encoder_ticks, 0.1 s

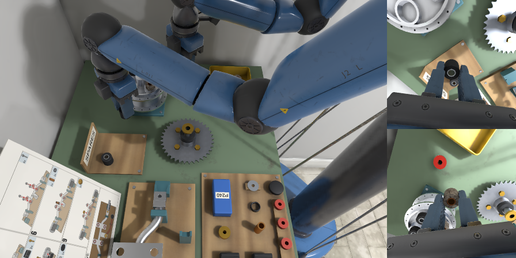R joints -26 13 96 0 -109 -35, 470 -25 145, 0 0 -100, -87 49 0, 27. L joints -6 22 81 0 -103 69, 565 162 134, -1 0 -100, -89 46 1, 27. Torso joints 820. Base. Camera 273 512 676, 16 -54 -83, -94 -33 4
1750,2202,3136,2047,809,1654,27,1975,2299,2969,2045,873,2835,27,820,0,0,2048

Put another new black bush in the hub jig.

1791,2118,3208,2044,816,1567,17,1919,2349,2921,2047,876,3001,17,820,0,0,2048
